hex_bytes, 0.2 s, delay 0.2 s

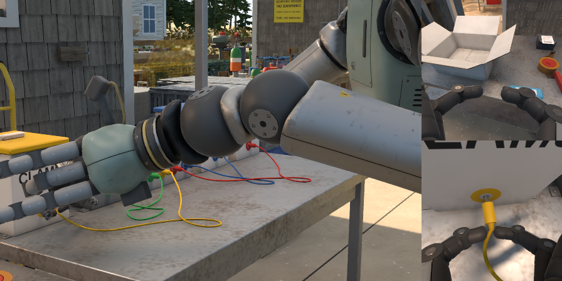R -375 439 1461, -45 75 49, 61 -15 78, 7, tips 0 -15 130, 23 102 129, 0 10 131, -23 103 129. L -201 186 715, -89 39 24, 32 14 94, 22, tips 0 21 129, 23 -99 132, 0 -19 131, -23 -100 131. Base. Camera 1286, 0 17 98, 100 0 0

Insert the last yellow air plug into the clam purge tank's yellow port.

859803857800800800FFF8008207E78007E480F8007B87DF8007E68177FF7FE7FA800800800D44800800800800800800800800800800800800800800800
